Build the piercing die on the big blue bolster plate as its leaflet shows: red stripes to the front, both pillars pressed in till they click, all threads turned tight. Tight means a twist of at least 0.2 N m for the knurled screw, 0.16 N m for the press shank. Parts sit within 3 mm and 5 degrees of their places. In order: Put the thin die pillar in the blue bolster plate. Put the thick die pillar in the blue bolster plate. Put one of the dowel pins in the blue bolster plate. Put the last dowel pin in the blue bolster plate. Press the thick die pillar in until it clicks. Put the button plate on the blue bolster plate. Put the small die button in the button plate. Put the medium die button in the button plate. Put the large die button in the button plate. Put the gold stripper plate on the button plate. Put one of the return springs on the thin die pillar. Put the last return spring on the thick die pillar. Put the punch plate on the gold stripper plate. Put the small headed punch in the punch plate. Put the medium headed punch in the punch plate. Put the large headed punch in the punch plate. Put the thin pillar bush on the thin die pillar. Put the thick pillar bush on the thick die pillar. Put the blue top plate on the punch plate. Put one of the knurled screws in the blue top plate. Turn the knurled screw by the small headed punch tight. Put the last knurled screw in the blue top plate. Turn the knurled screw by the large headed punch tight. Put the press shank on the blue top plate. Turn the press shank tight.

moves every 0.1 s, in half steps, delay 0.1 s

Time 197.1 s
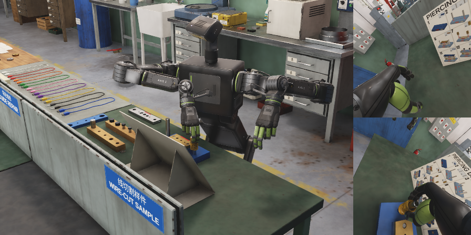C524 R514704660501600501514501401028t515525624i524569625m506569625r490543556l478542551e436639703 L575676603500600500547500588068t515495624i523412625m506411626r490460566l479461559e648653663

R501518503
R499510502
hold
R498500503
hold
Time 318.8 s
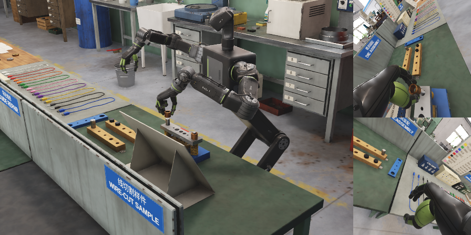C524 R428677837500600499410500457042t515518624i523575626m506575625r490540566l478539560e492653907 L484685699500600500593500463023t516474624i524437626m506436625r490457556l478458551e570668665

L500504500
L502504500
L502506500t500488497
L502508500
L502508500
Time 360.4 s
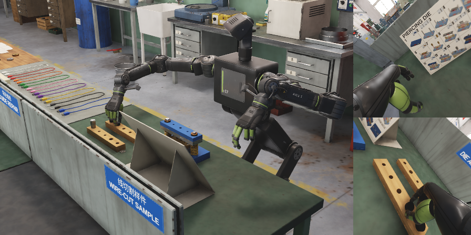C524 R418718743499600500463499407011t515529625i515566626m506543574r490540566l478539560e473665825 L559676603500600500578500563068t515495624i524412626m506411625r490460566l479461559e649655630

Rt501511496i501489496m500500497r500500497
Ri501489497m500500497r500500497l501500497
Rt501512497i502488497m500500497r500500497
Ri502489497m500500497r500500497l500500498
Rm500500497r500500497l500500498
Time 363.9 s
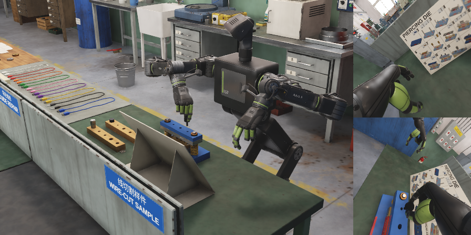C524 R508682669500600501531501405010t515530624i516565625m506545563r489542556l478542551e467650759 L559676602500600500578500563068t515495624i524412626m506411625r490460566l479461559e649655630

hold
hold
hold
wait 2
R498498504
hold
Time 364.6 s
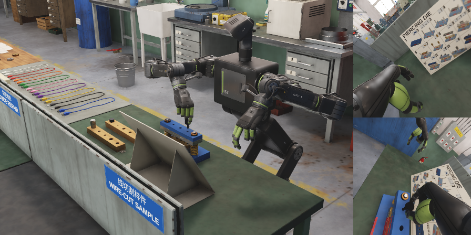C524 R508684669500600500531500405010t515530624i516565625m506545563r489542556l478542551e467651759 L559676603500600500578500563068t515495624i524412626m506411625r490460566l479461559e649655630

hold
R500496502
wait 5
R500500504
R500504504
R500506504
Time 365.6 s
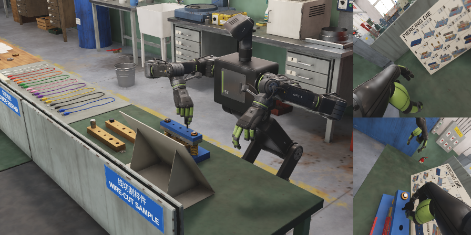C524 R507684669500600500531500405010t515530624i516565625m506545563r489542556l478542551e467652759 L559676603500600500578500563068t515495624i524412626m506411625r490460566l479461559e649655630

R500506502
R500506502498500500500
R502508502
R500508504
R500508504
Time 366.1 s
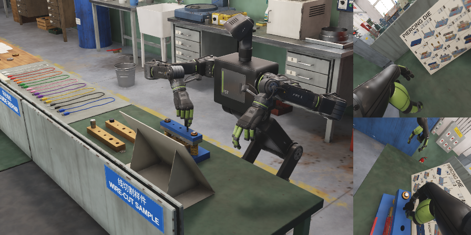C524 R508687669500600499531499405010t515530624i516565625m506545563r489542556l478542551e466654760 L559676603500600500578500563068t515495624i524412626m506411625r490460566l479461559e649655630

R500508504e500500500
R500508502e500500500
R500506502e500500500
R500506504
R500506504
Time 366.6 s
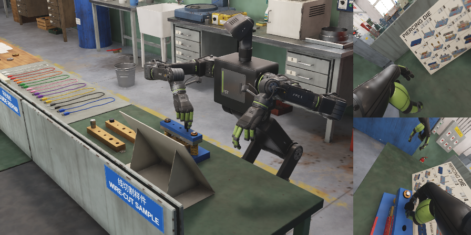C524 R507689669500600499531499405010t515530624i516565625m506545563r489542556l478542551e466654760 L559676603500600500578500563068t515495624i524412626m506411625r490460566l479461559e649655630

R502508504
R502510504
R500508502
R500506502
hold
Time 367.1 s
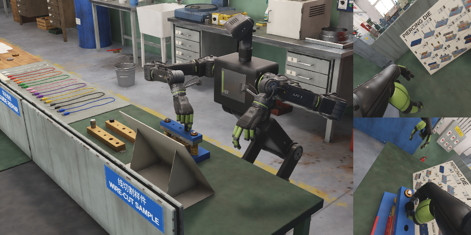C524 R508692669500600499531499405010t515530624i516565625m506545563r489542556l478542551e466655760 L559676603500600500578500563068t515495624i524412626m506411625r490460566l479461559e649655630

hold
R500498504500522500500
R500498504500546500500
R500500504500568500500
R500500502500584500500
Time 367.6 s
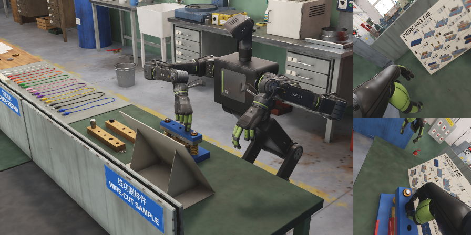C524 R508692669500600499509499400010t515530624i516566625m506545563r489542556l478542551e466654760 L559676603500600500578500563068t515495624i524412626m506411625r490460566l479461559e649655630

R498500502500592500500
R498498502500594500500
R498498502500594500500e536472433
R498498502500596500500
R498498502500596500500e553460429
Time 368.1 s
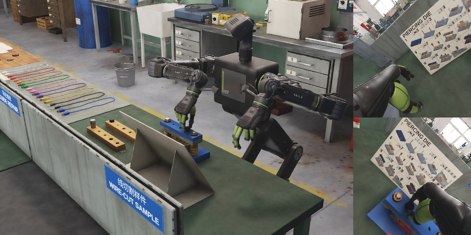C524 R508692669500600500430500429010t516529624i516565625m506545563r489542556l478542551e472647748 L559676603500600500578500563068t515495624i524412626m506411625r490460566l479461559e649655630

R498498502500594500500e566426436
R498498504500594500500e574422443
R498496504500594500500
R498496504500580500500e549498452
R498498504500558500500
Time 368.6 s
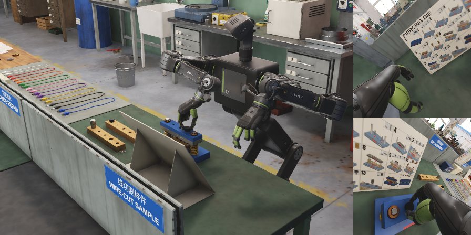C524 R508692669500600500401501515011t515528625i516564625m506545563r489542556l478542551e490634729 L559676602500600500578500563068t515495624i524412626m506411625r490460566l479461559e648655629

R498496504500532500500
R500496504500512500500
hold
hold
R498498504t501507499i500495499
R498498504500494500500t500501500i500499500
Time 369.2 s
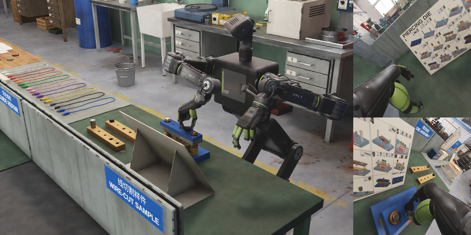C524 R507692669500600500405500530011t515528625i516564625m506545563r489542556l478542551e493635727 L559676603500600500578500563068t515495624i524412626m506411625r490460566l479461559e648655629

R500498504500476500500t500498500i500502500
R500500504500452498500t500497500i500504500
R498500502500428498500t500496500i500505500e470478539
R500500502500410500500i500503500
R502500504500404500500t500498499e452488562
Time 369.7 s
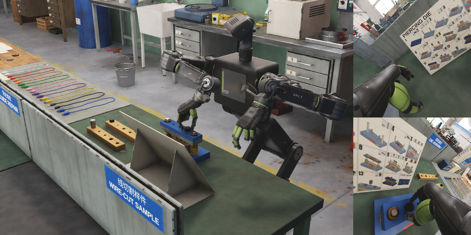C524 R507693669500600500401500488019t515523625i516568625m506545563r489542556l478542551e486631736 L559676603500600500578500563068t515495624i524412626m506411625r490460566l479461559e648655629

R502500502500402498500m500499502r500499502l500499501
R502498502500402498500i500501500m500499506r500499504l501498503e447512571
R502498502498402498500r501497504l501498505
R502498502498402498500t500501500i499502500m500500506r500499506l501499503
R502498504498404500500m500500506e464530559
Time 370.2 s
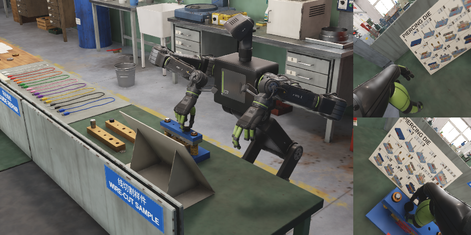C524 R507693669500600501442501418020t515522624i516569625m506544568r490541559l478540554e474633751 L559676603500600500578500563068t515495624i524412626m506411625r490460566l479461559e649655630

R502498502498408498500l500500502
R500498502500414498500r500500502
R500498502500418498500r500500502
R502496502498418498500m500500501r500500502l500500502
R500498502498418498500e500538482
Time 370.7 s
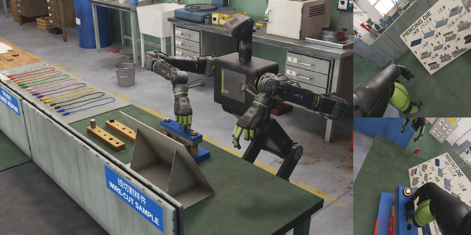C524 R507693669500600501531501405020t515523624i515571625m507544574r490540565l478539557e467646761 L559676603500600500578500563068t515495624i524412626m506411625r490460566l479461559e649655630

R500498502500412500500
R500496502500406500500l501500501
R502498502500404500500
R500498502498402500500e538518421
R500498504498400500500
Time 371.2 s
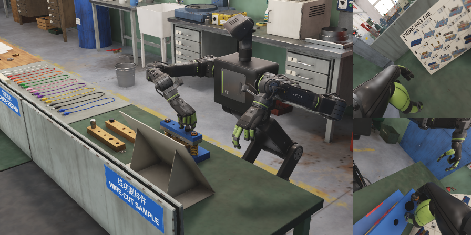C524 R507693669500600500592500461019t515523624i515571625m507544574r490540566l479539559e472655746 L559676603500600500578500563068t515495624i524412626m506411625r490460566l479461559e649656630

R500498504500406500500
R502498502500422502500e553490431
R502498502500442502500
R500498504502470502500
hold
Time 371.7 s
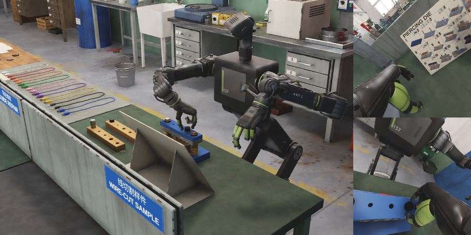C524 R507692669501600499596499528019t515523624i515571625m507544574r490540566l479539559e482654732 L559676602500600500578500563068t515495624i524412626m506411625r490460566l479461559e649654630

hold
hold
Rt500505500i500496500
R500500502
Ri500496500
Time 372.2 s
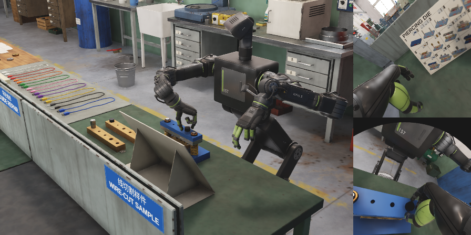C524 R507693669501600500595499531018t515524624i515570625m507544574r490540566l479539559e483654731 L559676603500600500578500563068t515495624i524412626m506411625r490460566l479461559e649654630

R500500504498502502500t500504500i500496500
Ri500501500
R500498504500504500500t500504500i500501500
R502498502500522500500t501500500i500498500
R502500502498546500500t501504499i501493499m500500499r500500499
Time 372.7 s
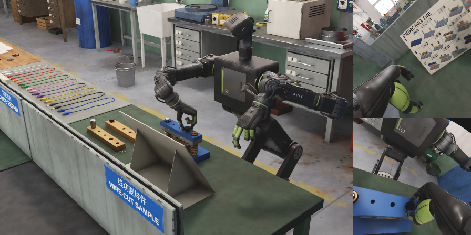C524 R507693669500600500596500527011t515530624i515569625m507544574r490540566l479539559e482654733 L559676603500600500578500563068t515495624i524412626m506411625r490460566l479461559e649654630

R500500504498572500500t501508497i502489497m500500497r500500497l500500497
R500498504500590500500t501511497i502488497e449500578
R500498504498596500500i501489497m500500497r500500497l501500497
R500498504498598500500m500500497r500500497l501501498
R500498504498598500500m500500497l501501498
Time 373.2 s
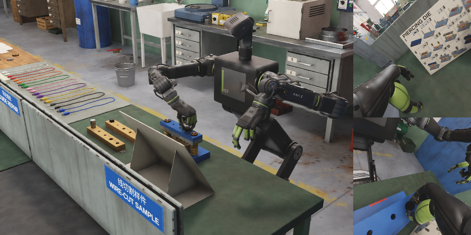C524 R507693669499600500593501463010t514530624i516566625m507544571r490540563l479539556e471655748 L559676603500600500578500563068t515495624i524412626m506411625r490460566l479461559e649654630

R500498502498594500500m500500497r500500497l500500498e483446555
R500498502498588498500t502510497m500500497l500500498
R500498502498582500500m500500497r500501497l500500498
R500498502498580500500
R500500502498578500500m500500497r500501498l500501498e507480491
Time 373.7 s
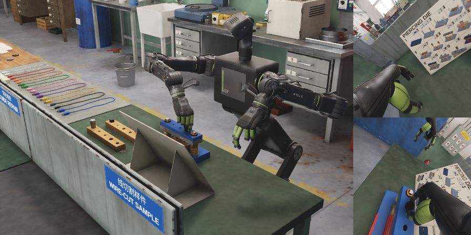C524 R507693669499600500526501403010t515530624i516566625m507544566r490541558l479540553e468640761 L559676603500600500578500563068t515495624i524412626m506411625r490460566l479461559e649654630

R500500502498580500500e508498477
R498498502498588500500
R498498502498594500500t502510498m500501499r500501499l500501499
R500498500500598500500
R498498500500600500500
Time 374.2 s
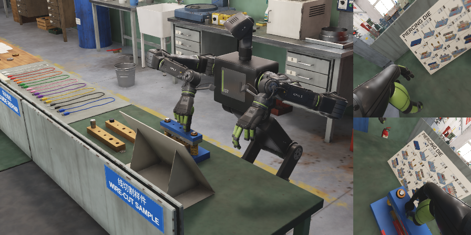C524 R507693669500600500447500415011t515529624i516565625m507544563r490542556l478542551e474636750 L559676603500600500578500563068t515495624i524412626m506411625r490460566l479461559e649654630

R498498502500600500500t502512497i501492498r499501499e557472423
R498498502500598502500
R498498502500598502500e561492429
R498498502500598500500
R498496502500582500500
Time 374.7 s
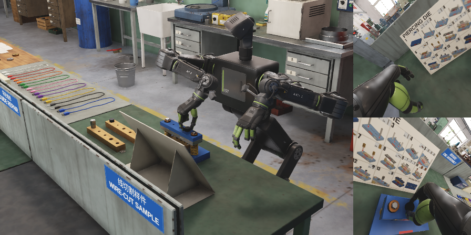C524 R507693669500600499402500482011t514528624i516564625m507545563r490543556l478542550e485632734 L559676603500600500578500563068t515495624i524412626m506411625r490460566l479461559e649654630

R498498502500562500500
R498498502500536500500t505512497
R498496502500514500500
hold
R498498502
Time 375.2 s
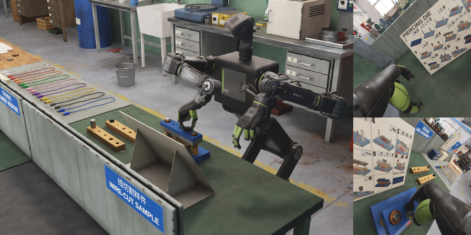C524 R507693669499600499405499530011t514528624i515564625m507545563r489543556l478542550e492635726 L559676603500600500578500563068t515495624i524412626m506411625r490460566l479461559e649654630

R500498502500500500500
hold
hold
hold
R498498502500500498500i500493498
R496498502500496498500t502505499i500497499
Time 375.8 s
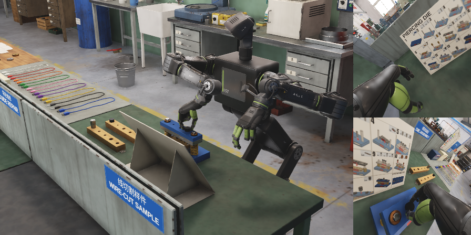C524 R508693669498600499405499530011t514528624i515564625m507545563r489543556l478542550e492635726 L559676603500600500578500563068t515495624i524412626m506411625r490460566l479461559e649654630

R496498502502478498500t500499500i500501500
R496498502502454498500t500498500i500503500
R498498502500428496500t500496500i500505500e468476541
R500498504500410496500i500503500
R499498506502404498500e450488564
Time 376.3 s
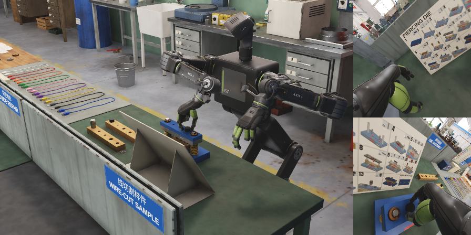C524 R507693668500600500401500488018t515523625i515568625m507545563r489543556l478542550e485632735 L559677602500600500578500563068t515495624i524412626m506411625r490460566l479461559e649654630

R502498504500402498500
R502498502500400498500e447512571
R502498502500400498500i500501500m500500501r500500501l500500501
R502498504500402500500m500499505r500500503l500498504e455526570
R502500504498402498500i500502501m500499506r501497505l501498506
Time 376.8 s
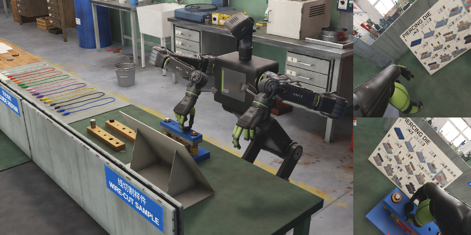C524 R507693669500600501442501419019t514523624i515569625m507545563r490543556l478542551e474634750 L559676603500600500578500563068t515495624i524412626m506411625r490460566l479461559e649654630

R502498502498408498500m500500506r500498506l501499503
R500498502498414498500t501500500i500501500m499500506r500499503l501498503
R502498502500416498500m499500502r500500502l501499503
R502496502500418498500m500500502r500500502l500499504e494534499
R500496502498418498500m500500502r500500502l500500502
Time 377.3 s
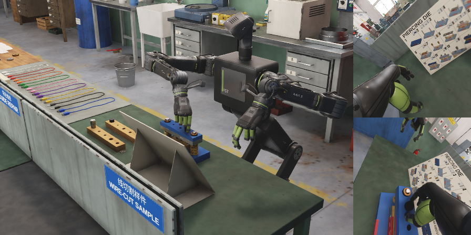C524 R507693669500600501523501403019t515523624i515571625m506544572r490540562l479539557e467643761 L559676603500600500578500563068t515495624i524412626m506411625r490460566l479461559e649654630

R500496502498414498500r500500502l500500501e505544470
R500498504498410498500m500500502r500500502
R500498502498406500500
R500500502500402500500e540518421
R502498502500402500500 Le500506500
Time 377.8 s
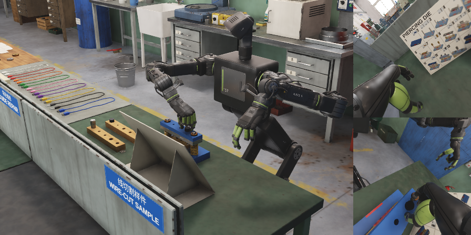C524 R507693669501600500591499459019t515523624i515571625m506544574r490540566l478539559e472654747 L559676603500600500578500563068t515495624i524412626m506411625r490460566l479461559e649655630

R502496502500404502500
R500494502498420502500
R500500504500440502500
R500498504500468502500
R500498504500490502500
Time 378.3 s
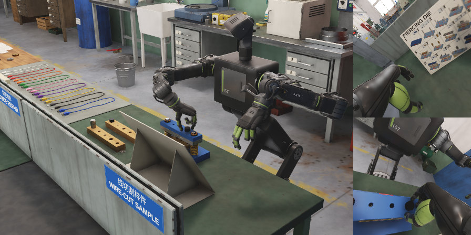C524 R507693669501600500596499527019t515523624i515571625m506544574r490540566l478539559e482654732 L559677602500600500578500563068t515495624i524412626m506411625r490460566l479461559e649654630

hold
hold
Rt500505500i500496500
hold
Rt500505500i500496500
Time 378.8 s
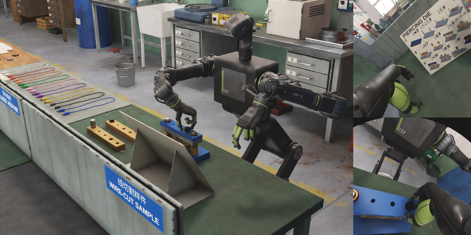C524 R507693669501600500595499531016t515525624i515569625m506544574r490540566l478539559e483654731 L559676603500600500578500563068t515495624i524412626m506411625r490460566l479461559e649654630

Rt500504500i500501500
R502498504500502502500t500504500i500501500
R502500504500506502500t500504500
R502500504500524500500t500501500i500498500
R502498504500546500500t500505498i500494499m500500499r500500499
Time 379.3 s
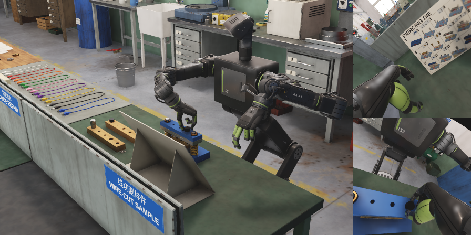C524 R507693669499600500596500529012t515530625i515569625m506544574r490540566l478539559e483654732 L559676603500600500578500563068t515495624i524412626m506411625r490460566l479461559e649654630

R502498504500570500500t501509497i501490498m500500497r500500497l501501497e457500556
R502498504498588500500t501511496i501490497 Le502500500
R502498504498598500500t502511497i501490497m500500497r500500497
R500498502498598500500m500500497r500500497l501500498
R500498502498596500500i501491498m500500497l500500498
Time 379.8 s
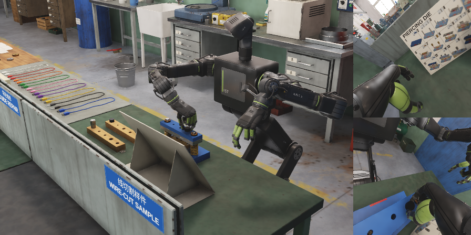C524 R507693669499600501589501454009t514530624i515566625m506544571r490540562l479540556e469652752 L559676603500600500578500563068t515495624i524412626m506411625r490460566l479461559e649654630

R500498502498594500500m500500497r500500497l500500498e483452557
R500498502498588500500
R500498502498580500500m500500497r500501497l500501498e506434521
R500498502498578500500
R500498502498578500500m500500497l500501498e513462493
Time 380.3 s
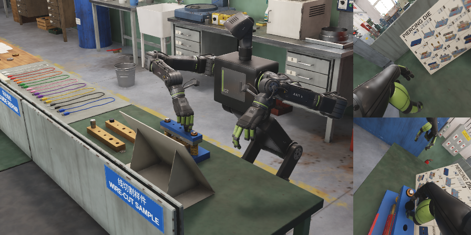C524 R507693669499600501527501404010t515530624i516566625m507544566r490541558l478540553e469636761 L559676603500600500578500563068t515495624i524412626m506411625r490460566l479461559e649654630

R500498502500578500500r500501499e508498477
R500498500500586500500
R498498500498594500500m500501499l500501499
R498498500498598502500m500501499r499501499
R498498500500600502500e551474424
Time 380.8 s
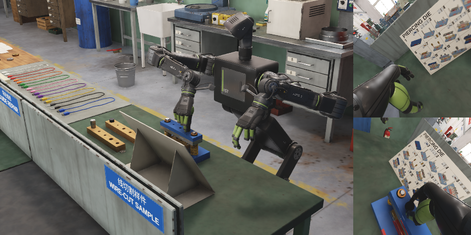C524 R508693669500600500449500414010t515530624i516565625m507544563r490542557l478542551e475632750 L559676603500600500578500563068t515495624i524412626m506411625r490460566l479461559e649654630

R498496502500600502500
R498496502500600502500
R496496502500600502500
R496496502500598500500e549530432
R498496502500584500500
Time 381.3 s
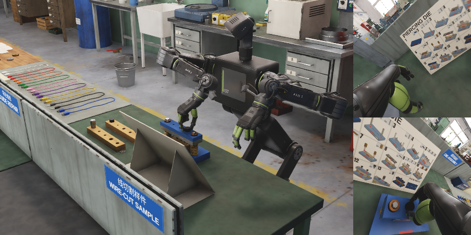C524 R508693669500600500402500480011t514528624i516564625m507545563r490542556l478542551e486631735 L559676603500600500578500563068t515495624i524412626m506411625r490460566l479461559e649654630

R498496504502566500500
R498496504502538500500t505513497i501494498r500501500
hold
R498496504500504500500
hold
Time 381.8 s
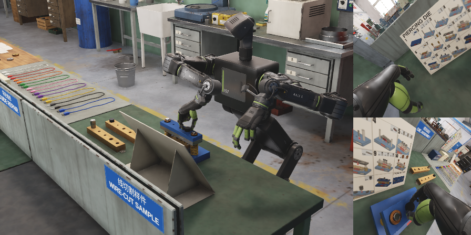C524 R508693669499600500404499529011t513529624i516565625m507545563r490543556l478542551e492636727 L559676603500600500578500563068t515495624i524412626m506411625r490460566l479461559e649654630

hold
R500498502500500500500
hold
hold
hold
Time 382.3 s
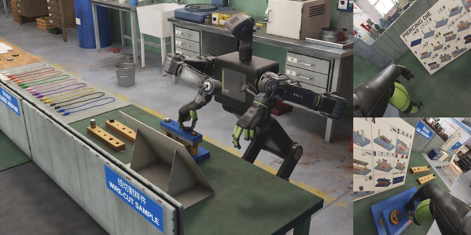C524 R508693669499600499404499529011t514529624i516565625m507545563r490543556l478542551e492636726 L559676603500600500578500563068t515495624i524412626m506411625r490460566l479461559e649654630

hold
Rt502506499i500497500
R496496504502496498500t500499500i500501500
R496496504502478498500t500498500i500502500
R496498504502454498500t500497500i500504500
R498498504502430498500i500502500e470478537
R499498506502412498500e461474553
